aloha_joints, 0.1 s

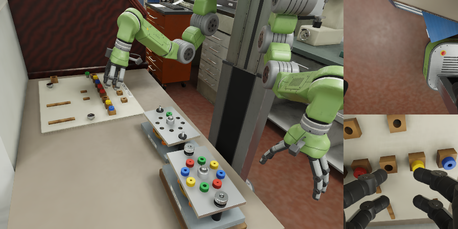R joints 0 -12 49 89 123 135 57, 525 -222 99, 33 -11 -94, 34 94 0, 29, tips 18 -22 146, 18 23 147, -18 23 146, -18 -22 147. L joints 44 -21 72 63 116 153 162, 358 467 73, 0 0 -100, 0 -100 0, 126, tips 18 74 147, 18 -74 147, -18 -74 147, -18 74 147. Torso joints 759. Base. Camera 914 590 520, -57 -63 -53, -77 64 7
[0.773, -0.366, 1.259, 1.106, 2.022, 2.668, 2.820, 1.00, 0.018, 0.074, 0.147, 0.018, -0.074, 0.147, -0.018, -0.074, 0.147, -0.018, 0.074, 0.147, -0.008, -0.214, 0.848, 1.560, 2.139, 2.362, 0.987, 0.23, 0.018, -0.022, 0.146, 0.018, 0.023, 0.147, -0.018, 0.023, 0.146, -0.018, -0.022, 0.147, 0.759, 0.000, 0.000, 0.000]

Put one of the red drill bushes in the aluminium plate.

[0.772, -0.366, 1.259, 1.106, 2.021, 2.668, 2.820, 1.00, 0.018, 0.074, 0.147, 0.018, -0.074, 0.147, -0.018, -0.074, 0.147, -0.018, 0.074, 0.147, 0.114, -0.153, 0.792, 1.520, 2.202, 2.293, 0.973, 0.23, 0.018, -0.022, 0.146, 0.018, 0.023, 0.147, -0.018, 0.023, 0.146, -0.018, -0.023, 0.147, 0.759, 0.000, 0.000, 0.000]
